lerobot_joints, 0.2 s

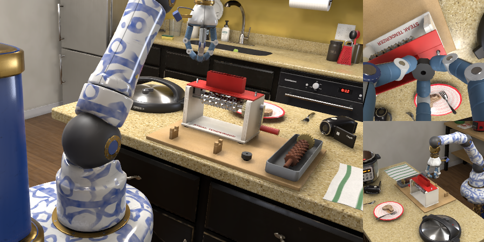R joints -2 29 8 54 -5 98 -24, 569 55 241, 0 -1 -100, 84 55 -1, 21, tips 0 -17 146, 15 9 146, -18 10 146. Torso joints 494. Base. Camera -429 -481 438, 81 47 -34, 53 -85 8
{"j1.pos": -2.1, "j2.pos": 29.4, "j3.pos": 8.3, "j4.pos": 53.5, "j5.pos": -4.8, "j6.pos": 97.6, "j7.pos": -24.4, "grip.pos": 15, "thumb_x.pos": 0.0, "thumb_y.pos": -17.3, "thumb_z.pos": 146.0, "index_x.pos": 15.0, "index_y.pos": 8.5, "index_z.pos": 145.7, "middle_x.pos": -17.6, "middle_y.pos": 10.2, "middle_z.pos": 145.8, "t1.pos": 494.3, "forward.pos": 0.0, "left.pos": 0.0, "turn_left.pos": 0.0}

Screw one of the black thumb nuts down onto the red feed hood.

{"j1.pos": -3.7, "j2.pos": 33.3, "j3.pos": 7.8, "j4.pos": 52.5, "j5.pos": -4.9, "j6.pos": 94.1, "j7.pos": -20.5, "grip.pos": 4, "thumb_x.pos": 0.0, "thumb_y.pos": -6.3, "thumb_z.pos": 140.9, "index_x.pos": 0.4, "index_y.pos": 1.0, "index_z.pos": 137.8, "middle_x.pos": -2.6, "middle_y.pos": 1.3, "middle_z.pos": 137.8, "t1.pos": 494.3, "forward.pos": 0.0, "left.pos": 0.0, "turn_left.pos": 0.0}
